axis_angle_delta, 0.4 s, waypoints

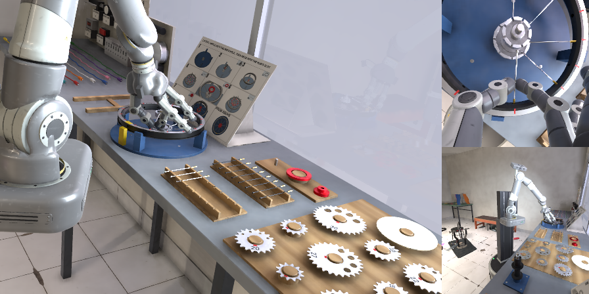R 316 414 83, 26 24 -93, 92 -34 17, 0, tips 0 -12 176, 30 106 170, 0 9 178, -30 111 168. Base. Camera 232 -864 552, 21 90 -38, 98 -16 15

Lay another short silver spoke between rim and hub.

position: 0.0 0.1 -0.9; rotation: -1.00 0.02 -0.07 14.6; thumb: 0.0 0.3 -0.1; index: 0.0 0.1 0.0; middle: 0.0 -0.7 -0.3; ring: 0.0 0.4 -0.3
base: 0.0 0.0 0.0
